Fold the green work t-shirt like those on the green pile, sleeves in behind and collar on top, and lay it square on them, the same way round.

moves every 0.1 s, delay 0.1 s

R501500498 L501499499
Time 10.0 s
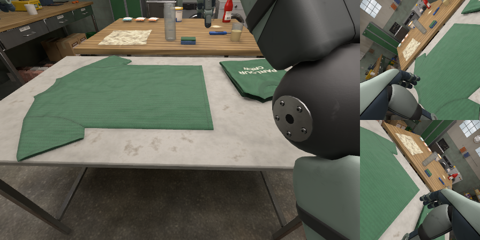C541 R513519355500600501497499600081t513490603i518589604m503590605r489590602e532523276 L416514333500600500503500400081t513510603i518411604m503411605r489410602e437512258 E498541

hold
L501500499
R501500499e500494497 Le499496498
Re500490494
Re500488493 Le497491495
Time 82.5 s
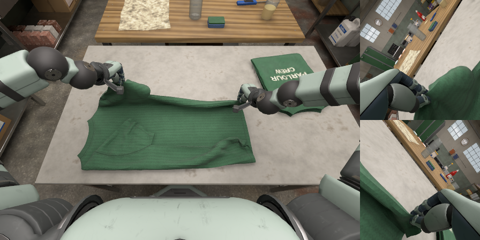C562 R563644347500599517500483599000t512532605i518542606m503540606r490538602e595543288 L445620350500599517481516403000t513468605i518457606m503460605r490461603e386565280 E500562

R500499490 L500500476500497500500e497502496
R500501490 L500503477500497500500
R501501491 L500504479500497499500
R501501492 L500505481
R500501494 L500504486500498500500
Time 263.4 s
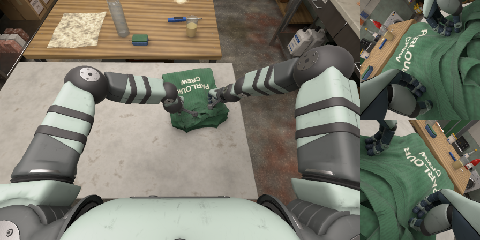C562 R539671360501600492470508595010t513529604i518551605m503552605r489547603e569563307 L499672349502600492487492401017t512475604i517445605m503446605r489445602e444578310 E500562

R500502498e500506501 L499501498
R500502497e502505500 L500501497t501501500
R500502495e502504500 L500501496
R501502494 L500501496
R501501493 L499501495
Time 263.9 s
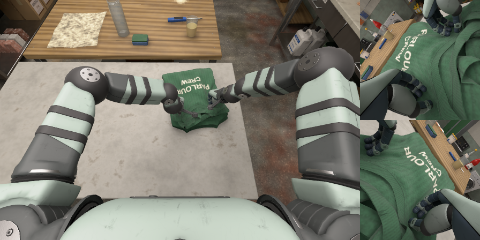C562 R539672360501600492470508595010t513529604i518551605m503552605r489547603e570564307 L499672349501600492487492401017t513476604i518445605m503446605r489445602e445578310 E500562

R501501492 L499500494m500500501
R501500492 L500500494
R501500492 L500500494
R501500493 L500500495i499501500
R501500494 L499499496
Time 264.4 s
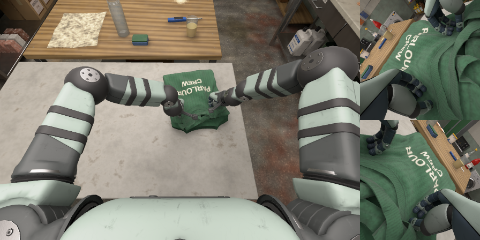C562 R540672356501600492470508595010t513529604i518551605m503552605r489547603e572563306 L499673346502600492487492401018t513476604i518445605m503445606r489445602e444578310 E500562

R500500496 Lm501501499
L500500498t499500500
hold
hold
hold
Li501501500
Lm499499500
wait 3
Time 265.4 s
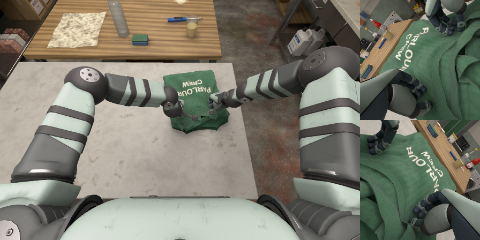C562 R540672355501600492470508595010t513529604i518551605m503552605r489547603e572563306 L499673346501600492487492401017t512476604i517446605m503446606r489445602e444578310 E500562

hold
hold
Lm500500501
Li499500500
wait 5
Rt500496501i500502501m500502501r500502500
Rt500485502i500513503m500513502r499515502 Li501500499m501500499
Rt500471502i500527502m500524502r500527502
Rt500468500i500530500m500526500r500530500
Rt500471497i500526497m500523498r501524498
Rt500479495i500519495m500520496r501520496 Lt501499500i500498500m500499500r500501500
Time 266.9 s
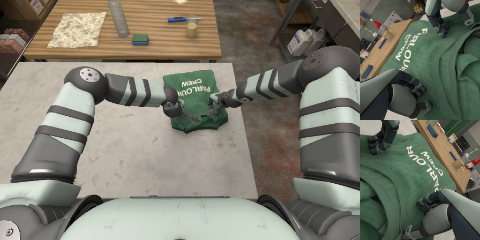C562 R540672355501600492470508595060t512503607i518577607m503574607r489574604e572563307 L499673346501600492487492401017t512476604i518446605m504446605r489445602e444578310 E500562

Rt500485496i500512496m500516497r501517495 Lt501493499i499502500m499501500r500504500
Rm500512497r501513496 Lt501487496i499505499m499503499
R500500499t501495498i500505497r500506498 Lt502484495i499509498m500505499
R500499498t501511503i500495502m500496501r499493502 Lt501491497i500506499r500503500
R500499497t501532505i500481504m500485502r499488503 Lt500500501i500501500m500501500
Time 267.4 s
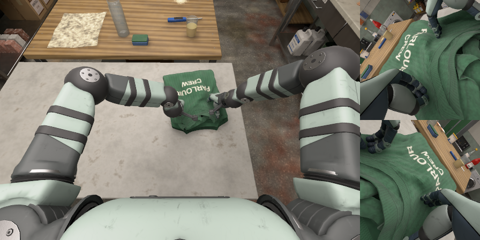C562 R540672355501600492470508595081t512486602i518591603m504591603r491594599e572563306 L499673346501600492487492401003t513464601i517449604m503448604r489449602e444579310 E500562

R500499497t501546502i499473504m500480502r499487502 Lt499505502r500503500
R500500496t501534501i500479502m500485501r500491501 Lt499514504i501493502m500496502r500495500
R501500495t500513499i500491499m500493500r500492500 Li501493502m500496501
R501500495t500501498i500487497m500489500r500493500 Li501493502
R501500495t500503496i500487496m500484499r500491500
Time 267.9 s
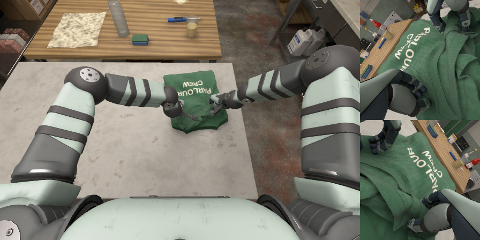C562 R540672353501600492470508595033t514524606i517568607m504573605r490577602e573562306 L499673346501600492487492401015t513473604i518446605m504446605r489446602e444579310 E500562

R501500495t500505496i500486497m500481499r500490500 Li500497501
R501500495t499503498i500492499m500487499r500489500 Lt500501500i500498500
R501500496t499500500i500496500m500493500r500489500
R501500496t499498501i500499500m500497500r500489500 Li500499500
R501500495t500498501r500489500
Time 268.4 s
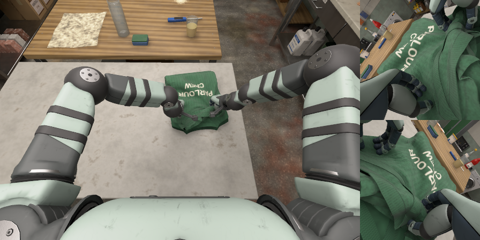C562 R541672352501600492470508595020t513524604i517557605m503556605r490562602e574561306 L499673346502600492487492401018t513476605i518444606m504445605r489445602e444578310 E500562

R501500495r500490500
R501500495 Li499500500
R501500496t499500500
R501499496m500498500 Li500501500
R501499496
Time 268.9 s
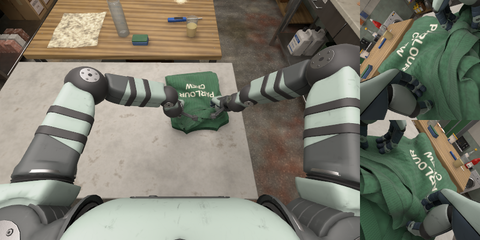C562 R541672350501600492470508595022t513522605i517557605m503555605r490552602e574561305 L499673346502600492487492401018t513476605i517444606m504446605r489445602e444578310 E500562

R501500496r500498500
R501500496
R501499495r500498500
R501499495
R501500496 Li500501500
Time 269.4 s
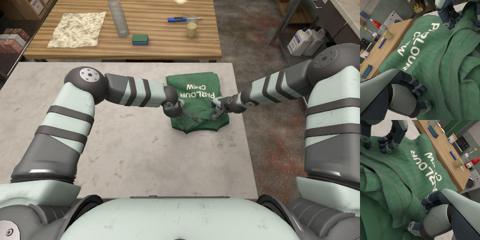C562 R542672348501600492470508595021t513522605i517557605m503555606r489551603e575560305 L499673346502600492487492401018t513476605i518445606m504446605r489445602e444578310 E500562

R501500496
R500500496
R500499497 Li500500499
hold
hold
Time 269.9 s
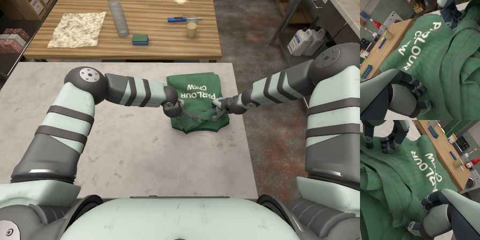C562 R542671347501600492470508595021t513522605i517557605m503555606r489551603e576560305 L499673346502600492487492401017t513476605i518446605m504446605r489445602e444578310 E500562

Li500499500
hold
hold
Lm500500501
Li500499501
hold
hold
hold
hold
Lm500500499
Li499500500
hold
hold
hold
hold
Li501500500
hold
hold
hold
hold
Li500499500
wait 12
Li499500501
hold
hold
hold
Li500499500
hold
hold
Li501499499
hold
hold
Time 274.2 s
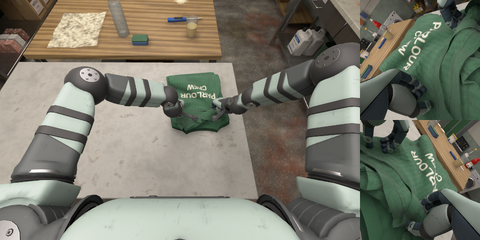C562 R542671347501600492470508595021t513522605i517557605m503555606r489551603e576560305 L499673346502600492487492401017t513476605i517446606m504446605r489445602e444578310 E500562

hold
hold
hold
hold
hold
hold
Li500500501
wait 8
Li499499500
hold
hold
hold
hold
hold
R500498498t499500500r500499499 L499497499t500503500i501496500m500496501r500497500
R500495498t499497500i501502501m500503500r500505500 L499494499t500507500i501491499m500493501r500493500
R500493499t499495500i501505501m500507500r500509500 L499492499t500506500i501491499
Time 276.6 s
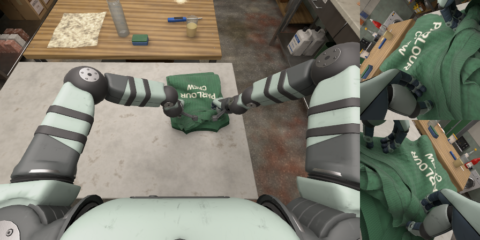C562 R542671347501600492470508595022t513522605i517557605m503555606r489551603e576560305 L499672346501600492487492401020t513477605i517444605m504444605r489444602e444578310 E500562

R500492499t500494500i500506500m500508500r500509500 L500491499i500493499m500496500
R499490499t500496500m500506500r500509499 L500490499i500499501
R499489500r500505499 L499490499i500502501
R499488500 L499489499
R499488499 L499489499
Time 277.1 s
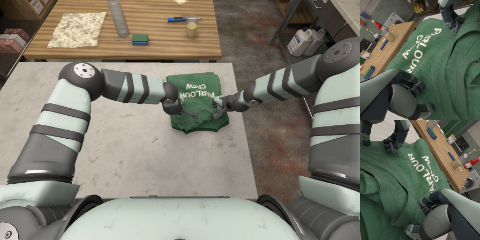C562 R542666347501600492470508595035t513516605i517563605m503563606r489564602e576556304 L499667346501600492487492401031t513482605i518438605m503439605r489438602e443575310 E500562

R499489499 L499489499
R499489499 L499490498
R499490499 L500490499
R499491499 L500491499
R500493499 L500492499
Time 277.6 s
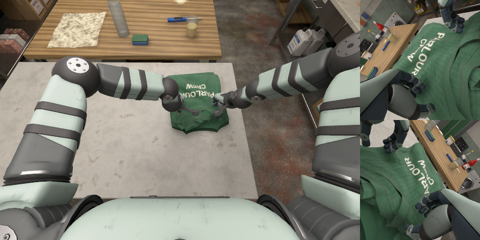C562 R542661347501600492470508595035t513515605i517563605m503564606r489564602e577551302 L499662346502600492487492401031t513482605i518439605m503439605r489438602e442571310 E500562

R500494499 L499494499
L499496499
R499498499
hold
hold
R504499501500499500500 L494499500500501500500
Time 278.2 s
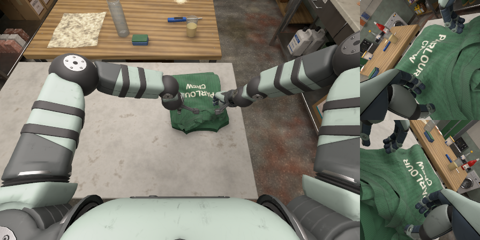C562 R542659347501600492470508595035t513515605i517563605m503564606r489564602e577549301 L499660346502600492487492401031t513482605i518439605m503439605r489438602e442570310 E500562

R508498502500498500500 L488498502501503500500
R512497503501497500500 L484498504501504500500
R513497503501497500500 L482498505501504500500e480500497
R515497504501497500500 L479498505501504500500e479499497
R517496505502497500500 L477497506501505500500e477498496
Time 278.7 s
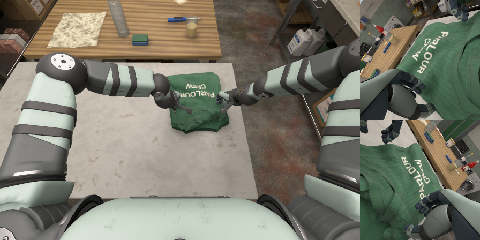C562 R546659349501600492467508594035t513515605i517563605m503564606r489564602e580549300 L494660347501600492482493402031t513482605i518439605m503439605r489438602e436568309 E500562

R518496506502496500500 L476497507501506500500
R519496506501496500500e514504494 L475497507502506500500
R520496506501496501500e514505494 L474497507502506500500
R521495506502495501500e512503494 L473497508501506500500
R521495506502495500500e510503495 L473497508501506499500
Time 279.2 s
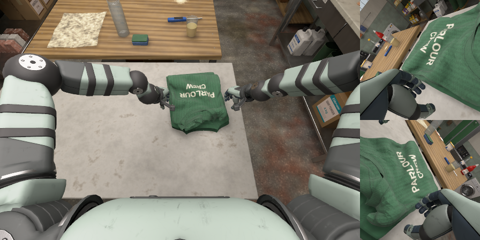C562 R557657352501600494460505592035t513515605i517563605m503564606r489564602e588550296 L480658352500600495471496404031t513482605i518439605m503439605r489438602e422567306 E500562

R521496506501496500500 L472497508501507499500
R520496506501496501500 L473497507502507500500
R519497506502496501500 L474497507502506500500
R519497505502496500500 L476497507501505500500
R518496505501496500500 L477497507501505500500
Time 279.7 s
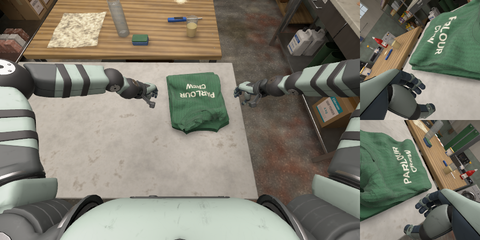C562 R569655356500600498452502588035t513515605i517563605m503564606r489564602e593552293 L466657357500600498460498408031t513482605i518439605m503439605r489438602e411565301 E500562

R516496504501497500500 L479498506501505500500
R514497504501497500500 L481498505501504500500
R512497503501497500500 L483498504501503500500
R510498502501498500500 L487498503501503500500
R506498501 L492498501
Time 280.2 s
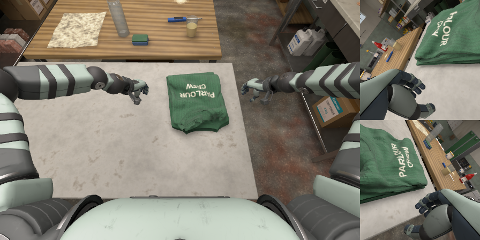C562 R577654359500600499447501585035t513515605i517563605m503564606r489564602e596553292 L455656361500600500453500412031t513482605i518439605m503439605r489438602e405565297 E500562

hold
hold
hold
R497499501t500504500i500497500m500496500r500497500 L507499497500502500500t500498500i500501500m500501500r500502500
R495499503501500500500t500505499i500498500m500498499r500495500 L514497494500504500500t501492498i500505499m500502499
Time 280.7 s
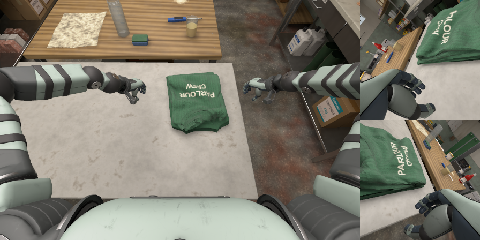C562 R579653360500600500446500584035t513515605i517563605m503563606r489564602e597554292 L454656361500600500451500413031t513482605i518439605m503439605r489438602e404565297 E500562

R495499505501501500500t501518496i500491498m500495498 L518496493500505500500t500498500i500502500m500502500e506501504
R495498506502501500500t500502500i500498500m500498500r500499500 L519496493500505500500t500495499i500503500m500502500
R494498507502501500500t500505499i500497500m500498500r500499500 L520497491500505500500t499503500i500499500
R493498507502501501500t501514496i500491498m500494499 L521496492500505500500t500502500
R493498507t500495501i500501500m500500501 L523497491500506500500
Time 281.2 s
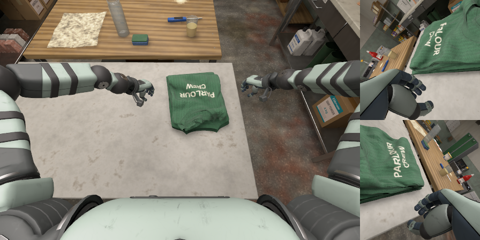C562 R576653364500600502447498585020t513525603i517558605m503559605r489559602e595554293 L464654358500600500443500418024t513478604i518442605m504441605r489440602e407564298 E500562

R492498507502501500500m500501501 L524497491500507500500
R492498508502502500500m500503501 L525497491500507500500
R491498508502502500500i500502501 L526497491500507500500
R490498509502501500500 L527497490500507500500
R489498509502501500500 L528497490500508500500e514504507
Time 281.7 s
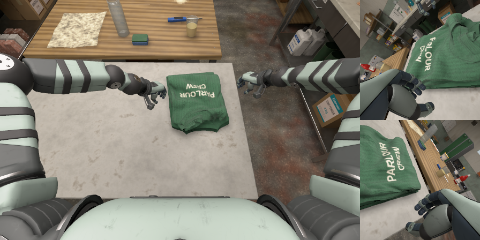C562 R572652369500600505450495586026t513520604i517559605m503559605r489559602e592556295 L478653353500600500433500426026t513480604i518441605m504442605r489440602e413562302 E500562

R489499510502502500500 L529498490500508500500e515504507
R489499510502502500500 L529499490500508499500
R488499510502502500500 L530498491500509499500
R488499510503502500500 L530499490500509500500
R487499510 L530499490500509500500
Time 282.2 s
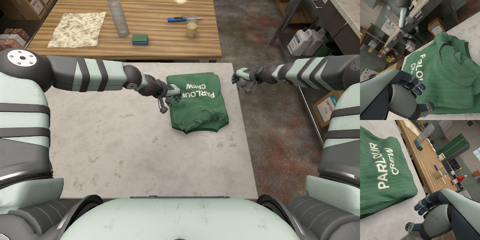C562 R566652375500600509453492588026t513520604i517559605m503559605r489559602e588558299 L494652348500600500422500437026t513480604i518441605m504442605r489440602e422563306 E500562

R486499510502501500500 L530499491500509500500
R486498511503502500500 L530499492500509500500
R486499511503502500500 L530499492500509500500
R484499512503502500500 L531500492500509499500
R482500512503503501500 L533501492501508499500
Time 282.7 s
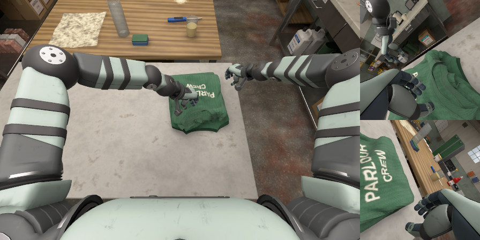C562 R558652382500599514455488588026t513520604i517559605m503559605r489559602e582560302 L511652344500600500412500452026t513480604i518441605m504442605r489440602e435563309 E500562

R480502512504503501500 L534503492501508499500e527511503
R478502513504504500500 L536505492500508499500e530514502
R477504514504504500500 L536507492500508499500e531513500
R478504514504503501500 L535507493501507499500e531515499
R479505512503503501500 L532509493501507499500
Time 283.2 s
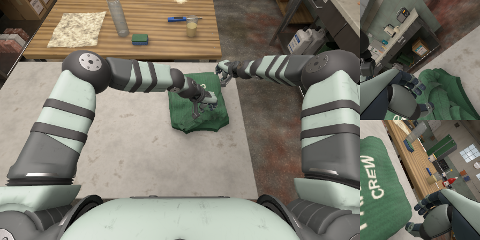C562 R549653389500598520461482590026t513520604i517559605m503559605r489559602e574565306 L528654341501600500407501464026t513480604i518441605m504442605r489440602e450567310 E500562

R480505511503503501500 L528510494500507499500
R484507508503503500500 L522510495500507500500
R487505506504503500500 L517509496501507500500
R491505503504503500500 L510510497501506499500
R495506500503503500500 L504509498500505499500
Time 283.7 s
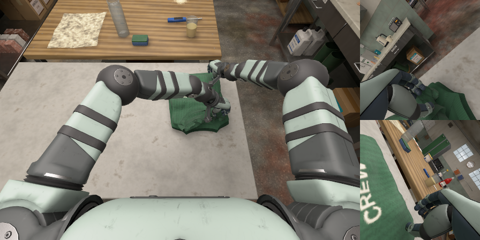C562 R539658396499597526466475591026t513520604i517559605m503559605r489559602e566572308 L543661338502600501402502478026t513480604i518441605m504442605r489440602e464575307 E500562

R498506500 L500509499
R499507499 L499509499
R499508498 L499509499
R499507498 L499509498
R499508498 L499509498
